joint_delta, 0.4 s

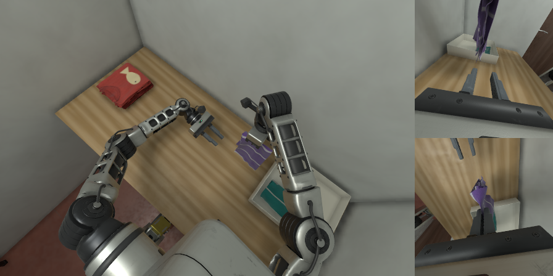R joints 100 -8 -84 46 -91 107 -37, 518 28 1070, 0 -14 -99, 100 0 0, 3. L joints 38 37 -37 64 -52 79 -93, 496 153 905, 0 -98 -20, -100 0 0, 31. Torso joints 418. Base. Camera 224 61 1653, 31 16 -94, 63 -77 8

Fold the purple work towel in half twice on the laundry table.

R497511506514503493505501 L502504517540526491536500
